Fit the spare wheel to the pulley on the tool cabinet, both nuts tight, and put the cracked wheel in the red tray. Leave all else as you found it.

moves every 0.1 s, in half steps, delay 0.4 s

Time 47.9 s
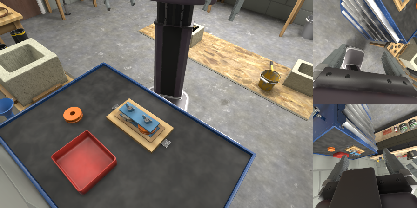C549 R465584451531573439588501547094e461476502 L556580426469590470405471513094e567470480

hold
B501502498
B505509493
B511518486
B516526480
B521534474
B525541468
R502500495 B529546463
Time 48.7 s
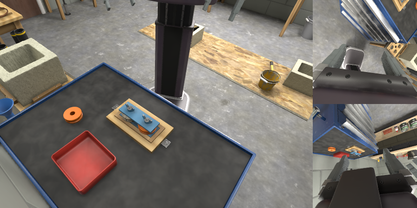C549 R466584451530573438589501545094e464476500 L556579423469590471405472515094e569470476

B532551459
B535554457
B536556455
B536557454
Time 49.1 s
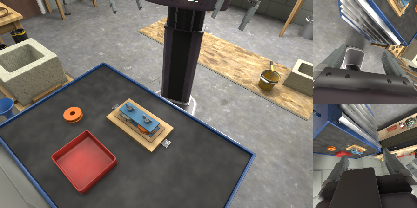C549 R475584440524573436593501536094e477476491 L562580404466590474407471523094e579470457

B536556455
L499498502 B535554457
B532550460
B529546463
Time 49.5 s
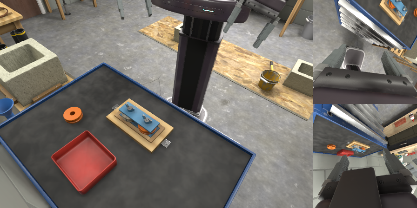C549 R484584426515573434597501523094e493476476 L566580378462590479411471536094e590470428

B525541467
B521534473
B516526480
B511518486
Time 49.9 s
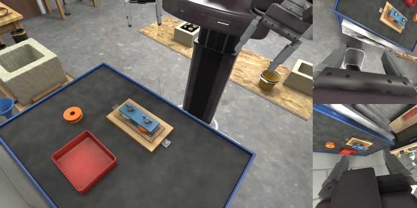C549 R491584411507573432599501511094e506476460 L566580354460590484416471547094e596470400

B506509492
hold
hold
hold
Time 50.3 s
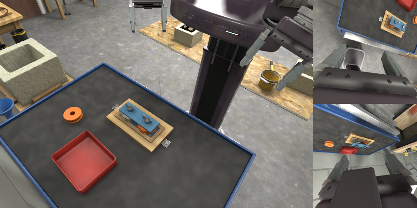C549 R494584402502573432600501504094e512476451 L565580340459590487420471552094e598470386

hold
hold
hold
hold
